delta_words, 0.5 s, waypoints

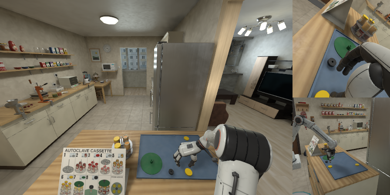R 284 730 494, -2 100 1, -98 -2 18, 59, tips 21 26 177, 34 107 178, 9 107 178, -14 57 94, -30 55 84. Base. Camera 819, 0 37 93, 100 0 0

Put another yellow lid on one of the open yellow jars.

R right 42 down 22 near 10 ccw 1 tipright 1 open 1t500500500i500500500m500500500r500500500l500500500 B500500500
